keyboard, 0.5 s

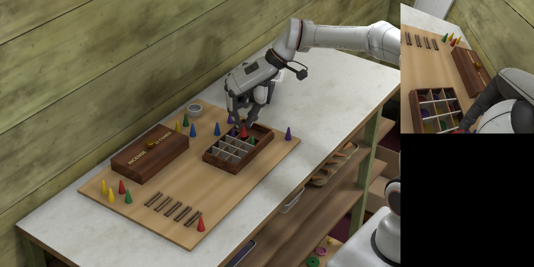R 101 1086 1531, -5 100 -1, -99 -5 -16, 0, tips 21 54 176, 23 77 178, 9 65 89, -14 61 80, -31 59 72. Camera 1182, -1 59 81, 100 2 0

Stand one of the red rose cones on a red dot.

> f11 w1
